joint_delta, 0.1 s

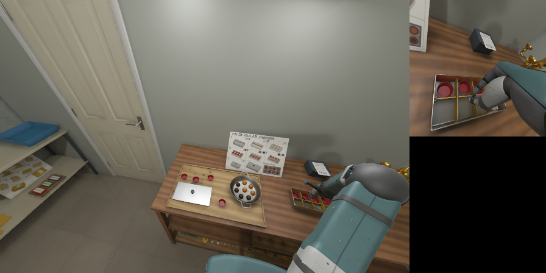R joints 36 51 97 0 8, 562 -342 103, -1 11 -99, 74 -67 -8, 0, tips 15 36 124, 16 58 125, 6 43 74. Torso joints 747. Base. Camera 24 191 890, 76 16 -63, 21 -98 0

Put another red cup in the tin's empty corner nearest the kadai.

R450457598455494500t500500500i500500500m500500500 B500500500
